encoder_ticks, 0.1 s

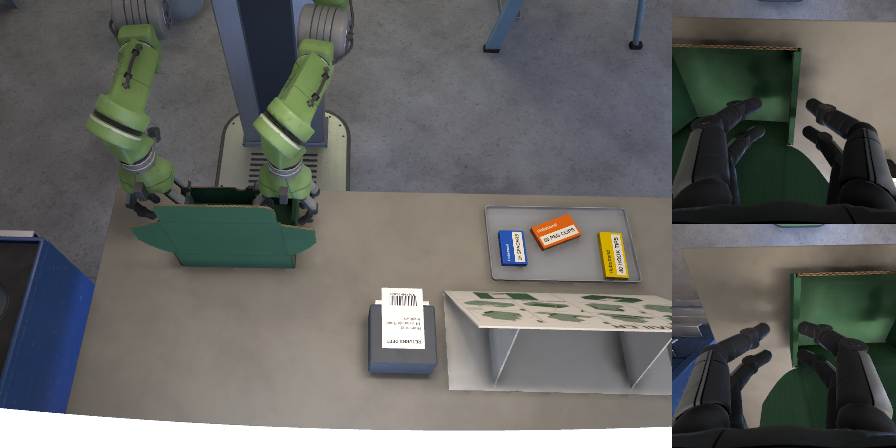R joints -7 1 59 49 52 -135 -32, 557 -136 934, 4 3 -100, 0 100 3, 30, tips 18 -23 147, 18 24 147, -18 23 147, -18 -23 146. L joints -10 9 39 65 128 142 46, 559 98 929, 5 -6 -100, 0 100 -6, 48, tips 19 32 147, 18 -33 147, -18 -32 147, -18 32 147. Torso joints 757. Base. Camera 1077 210 1898, -45 -1 -89, -2 100 0
1971,2060,2715,2608,2637,510,1679,30,18,-23,147,18,24,147,-18,23,147,-18,-23,146,1932,2153,2495,2785,3504,3662,2573,48,19,32,147,18,-33,147,-18,-32,147,-18,32,147,757,0,0,2048

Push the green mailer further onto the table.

1971,2061,2713,2609,2636,512,1677,31,18,-23,147,18,24,147,-18,24,147,-18,-23,146,1943,2147,2517,2764,3457,3679,2537,38,19,27,147,18,-26,147,-18,-27,147,-18,27,147,757,0,0,2048
